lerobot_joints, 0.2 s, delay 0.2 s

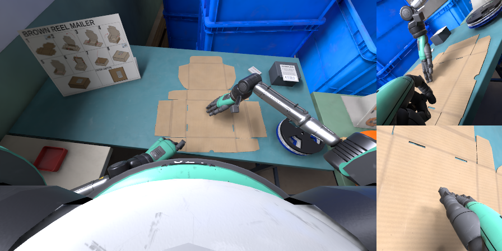R joints 28 39 -48 91 51 -71 -27, 412 -186 32, -18 -34 -92, 44 81 -38, 29, tips 55 104 74, 26 141 101, 3 154 101, -18 145 97, -40 123 86. L joints -21 56 -47 132 -19 -25 42, 214 49 78, 22 -24 -95, -66 68 -33, 29, tips 16 -16 107, 16 -78 108, 6 -43 74, -10 -40 66, -22 -39 60. Torso joints 389. Base. Head 0 63. Camera 68 0 627, 44 0 -90, 0 -100 0
{"right_j1.pos": 27.6, "right_j2.pos": 38.6, "right_j3.pos": -48.1, "right_j4.pos": 90.7, "right_j5.pos": 51.4, "right_j6.pos": -70.9, "right_j7.pos": -26.7, "right_grip.pos": 30, "right_thumb_x.pos": 55.4, "right_thumb_y.pos": 103.7, "right_thumb_z.pos": 74.3, "right_index_x.pos": 26.3, "right_index_y.pos": 140.6, "right_index_z.pos": 100.7, "right_middle_x.pos": 3.5, "right_middle_y.pos": 154.0, "right_middle_z.pos": 100.9, "right_ring_x.pos": -17.7, "right_ring_y.pos": 145.0, "right_ring_z.pos": 97.4, "right_little_x.pos": -40.0, "right_little_y.pos": 122.7, "right_little_z.pos": 85.6, "left_j1.pos": -20.8, "left_j2.pos": 55.7, "left_j3.pos": -47.2, "left_j4.pos": 132.5, "left_j5.pos": -19.2, "left_j6.pos": -24.6, "left_j7.pos": 41.8, "left_grip.pos": 31, "left_thumb_x.pos": 16.0, "left_thumb_y.pos": -16.2, "left_thumb_z.pos": 106.8, "left_index_x.pos": 15.9, "left_index_y.pos": -78.0, "left_index_z.pos": 107.6, "left_middle_x.pos": 6.1, "left_middle_y.pos": -43.3, "left_middle_z.pos": 74.2, "left_ring_x.pos": -9.7, "left_ring_y.pos": -39.9, "left_ring_z.pos": 66.1, "left_little_x.pos": -21.5, "left_little_y.pos": -39.0, "left_little_z.pos": 59.7, "t1.pos": 389.4, "forward.pos": 0.0, "left.pos": 0.0, "turn_left.pos": 0.0, "pan.pos": 0.1, "tilt.pos": 63.1}

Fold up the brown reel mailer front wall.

{"right_j1.pos": 27.5, "right_j2.pos": 32.7, "right_j3.pos": -52.0, "right_j4.pos": 92.0, "right_j5.pos": 45.0, "right_j6.pos": -73.2, "right_j7.pos": -19.3, "right_grip.pos": 29, "right_thumb_x.pos": 55.3, "right_thumb_y.pos": 103.7, "right_thumb_z.pos": 74.4, "right_index_x.pos": 26.6, "right_index_y.pos": 143.4, "right_index_z.pos": 96.9, "right_middle_x.pos": 4.6, "right_middle_y.pos": 153.6, "right_middle_z.pos": 102.2, "right_ring_x.pos": -17.7, "right_ring_y.pos": 144.4, "right_ring_z.pos": 98.2, "right_little_x.pos": -40.1, "right_little_y.pos": 122.4, "right_little_z.pos": 85.4, "left_j1.pos": -20.6, "left_j2.pos": 55.8, "left_j3.pos": -47.2, "left_j4.pos": 132.5, "left_j5.pos": -19.0, "left_j6.pos": -24.7, "left_j7.pos": 41.8, "left_grip.pos": 31, "left_thumb_x.pos": 15.8, "left_thumb_y.pos": -15.8, "left_thumb_z.pos": 106.6, "left_index_x.pos": 15.7, "left_index_y.pos": -78.1, "left_index_z.pos": 107.3, "left_middle_x.pos": 6.9, "left_middle_y.pos": -43.3, "left_middle_z.pos": 74.3, "left_ring_x.pos": -9.7, "left_ring_y.pos": -40.0, "left_ring_z.pos": 65.4, "left_little_x.pos": -21.4, "left_little_y.pos": -39.1, "left_little_z.pos": 59.7, "t1.pos": 389.1, "forward.pos": 0.1, "left.pos": 0.2, "turn_left.pos": 0.0, "pan.pos": 0.1, "tilt.pos": 63.1}
